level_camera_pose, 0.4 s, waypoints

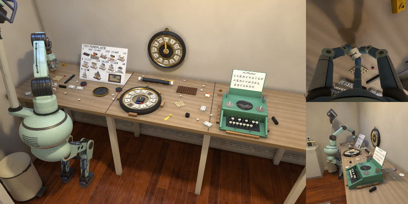R -921 1029 1906, 3 100 5, 99 -2 -12, 27, tips 0 -24 147, 12 7 144, -21 16 147. Base. Camera 1858, -1 60 80, 100 2 0
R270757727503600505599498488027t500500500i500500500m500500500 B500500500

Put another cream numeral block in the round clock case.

R272750719500600501599500488012t500508497m507488496
